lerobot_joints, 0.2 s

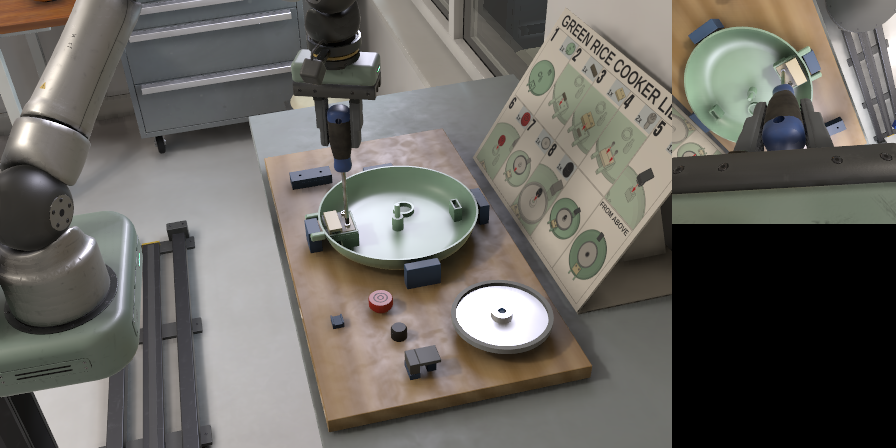R joints -62 54 -102 106 53 92 65, 477 8 218, -1 2 -100, -92 38 1, 33. Torso joints 486. Camera 349 -932 778, 9 79 -60, 98 -17 -7
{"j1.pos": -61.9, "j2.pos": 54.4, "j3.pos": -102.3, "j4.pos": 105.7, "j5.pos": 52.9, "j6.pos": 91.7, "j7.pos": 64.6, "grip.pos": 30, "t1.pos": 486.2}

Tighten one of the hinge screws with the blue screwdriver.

{"j1.pos": -61.3, "j2.pos": 57.6, "j3.pos": -104.7, "j4.pos": 105.6, "j5.pos": 54.9, "j6.pos": 94.2, "j7.pos": 78.8, "grip.pos": 1, "t1.pos": 485.8}
